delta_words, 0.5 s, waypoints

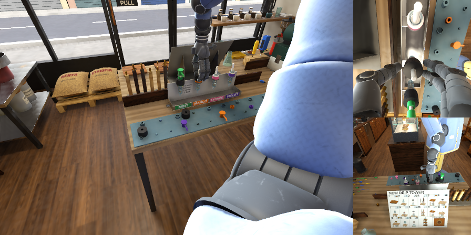R 123 407 816, 1 100 -3, 32 -3 -95, 51, tips 0 -38 177, 15 37 178, -15 36 178. Base. Camera 1373, 0 66 75, 100 0 0

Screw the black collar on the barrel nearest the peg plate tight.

R left 2 up 1 near 2 ccw 62 open 1t500500500i500501500m500501500 B500500500
